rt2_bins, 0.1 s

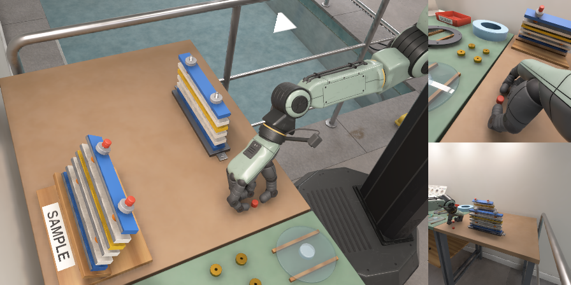R 582 218 0, -11 36 -93, 96 28 0, 17, tips 23 31 129, 23 81 131, 8 53 90, -14 48 80. Base. Camera 852 691 812, -20 -63 -75, -97 20 9

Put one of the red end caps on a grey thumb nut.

0 128 128 126 128 129 128 221 128 128 128 128 128 128 128 128 128 128 128 128 128 128 128
